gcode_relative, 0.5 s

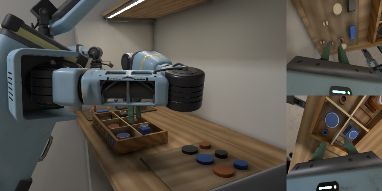R 381 -175 113, -1 1 -100, 84 54 0, 59. L 491 354 154, 0 0 -100, -64 -77 0, 24. Base. Camera -84 -843 358, 59 78 -19, 79 -61 -4

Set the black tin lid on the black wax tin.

T1 G91 G1 X57.0 Y-104.9 Z-19.7
